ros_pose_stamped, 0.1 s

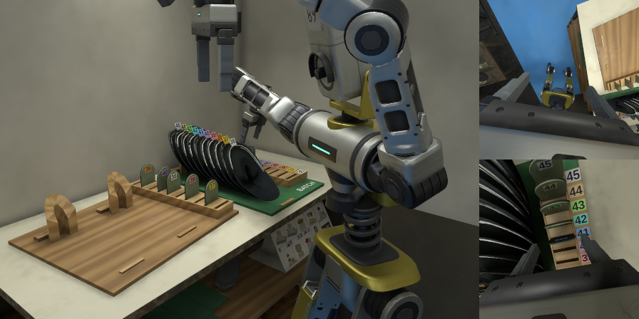R -29 -768 167, 15 -26 -96, -87 -50 0, 81. L 395 84 532, 0 0 -100, 0 -100 0, 110. Base. Camera 618 788 628, -34 -89 -31, -93 36 1
right_pose: {position: {x: -0.0290, y: -0.7680, z: 0.1668}, orientation: {x: 0.856, y: -0.495, z: 0.128, w: 0.075}}
right_gripper: {position: 0.0809}
left_pose: {position: {x: 0.3949, y: 0.0844, z: 0.5316}, orientation: {x: 1.000, y: 0.001, z: 0.000, w: 0.001}}
left_gripper: {position: 0.1100}
base: {forward: 0.0000, left: 0.0000, turn_left: 0.000}

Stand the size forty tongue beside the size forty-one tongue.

right_pose: {position: {x: -0.0154, y: -0.7639, z: 0.2153}, orientation: {x: 0.857, y: -0.494, z: 0.127, w: 0.072}}
